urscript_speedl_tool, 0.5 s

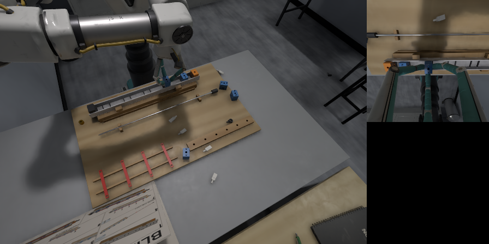R -47 520 478, -6 99 12, -99 -7 8, 21, tips 0 -15 199, 16 10 199, -13 8 199. Base. Camera 607, 3 87 49, 100 -3 0

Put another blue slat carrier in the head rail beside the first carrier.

speedl(in_tool([-0.001, 0.009, 0.014, 0.30, 0.11, 0.00]), a=5)
rq_move(247)
set_thumb([0.000, 0.002, -0.002])
set_index([-0.003, 0.001, -0.001])
set_middle([-0.003, 0.000, 0.000])
set_base([0.000, 0.000, 0.000])
